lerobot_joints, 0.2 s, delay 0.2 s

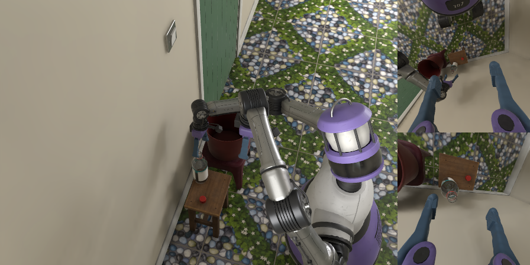R joints 71 29 -67 62 -97 89 -145, 611 -210 678, -6 25 -97, 10 96 25, 100. L joints 152 0 -113 70 -26 98 -119, 375 -28 1097, 0 0 -100, 0 100 0, 100. Torso joints 21. Camera 273 665 2177, 20 -52 -83, -95 -31 -4
{"right_j1.pos": 70.9, "right_j2.pos": 28.7, "right_j3.pos": -67.2, "right_j4.pos": 61.9, "right_j5.pos": -96.7, "right_j6.pos": 89.1, "right_j7.pos": -145.4, "right_grip.pos": 100, "left_j1.pos": 151.5, "left_j2.pos": 0.1, "left_j3.pos": -112.5, "left_j4.pos": 69.5, "left_j5.pos": -26.4, "left_j6.pos": 97.8, "left_j7.pos": -119.2, "left_grip.pos": 100, "t1.pos": 20.7}

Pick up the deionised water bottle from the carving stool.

{"right_j1.pos": 73.0, "right_j2.pos": 24.8, "right_j3.pos": -72.7, "right_j4.pos": 59.1, "right_j5.pos": -106.0, "right_j6.pos": 89.7, "right_j7.pos": -148.9, "right_grip.pos": 100, "left_j1.pos": 151.5, "left_j2.pos": 0.1, "left_j3.pos": -112.5, "left_j4.pos": 69.4, "left_j5.pos": -26.4, "left_j6.pos": 98.0, "left_j7.pos": -119.3, "left_grip.pos": 100, "t1.pos": 19.8}
